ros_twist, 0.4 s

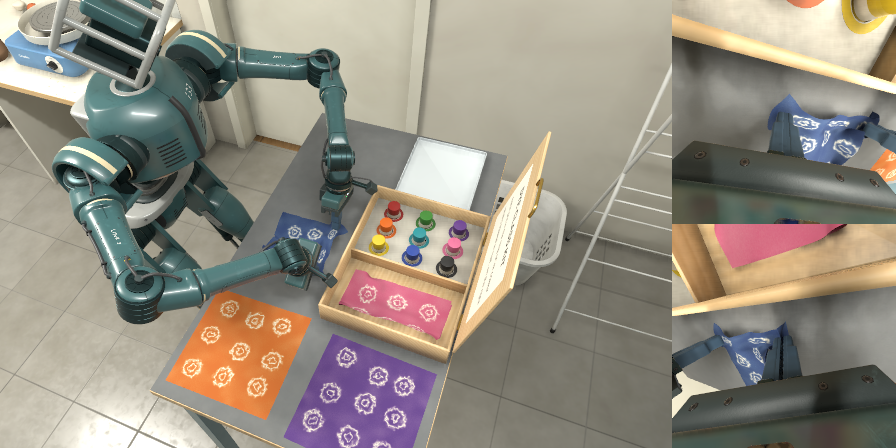R 484 -100 19, -1 43 -90, 2 -90 -43, 2. L 481 54 15, 1 -23 -97, 1 -97 23, 0. Base. Camera 845 -687 1091, -27 55 -79, 92 39 -5

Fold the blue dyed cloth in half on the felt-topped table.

right_twist: {linear: {x: 0.001, y: 0.000, z: 0.000}, angular: {x: 0.00, y: 0.00, z: 0.00}}
right_gripper: {position: 0.015}
left_twist: {linear: {x: 0.000, y: -0.011, z: 0.011}, angular: {x: 0.00, y: 0.00, z: 0.00}}
left_gripper: {position: 0.000}
cmd_vel: {linear: {x: 0.000, y: 0.000}, angular: {z: 0.000}}
